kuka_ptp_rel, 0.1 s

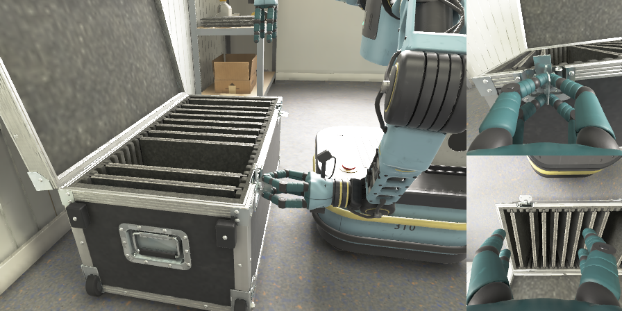R joints 102 44 -82 116 105 -101 -17, 393 -129 555, 0 0 -100, 0 100 0, 112, tips 19 -66 131, 19 66 131, -19 66 131, -19 -66 131. L joints 24 67 -112 107 99 92 44, 328 312 284, 100 0 0, 0 -99 -12, 0, tips 19 11 129, 19 -1 129, -19 -2 129, -19 10 130. Torso joints 177. Camera 265 900 642, 21 -88 -43, -98 -22 -3

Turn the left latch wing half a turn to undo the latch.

L: PTP_REL {A1 0.57, A2 -0.12, A3 -0.71, A4 -0.01, A5 0.12, A6 0.26, A7 11.53}
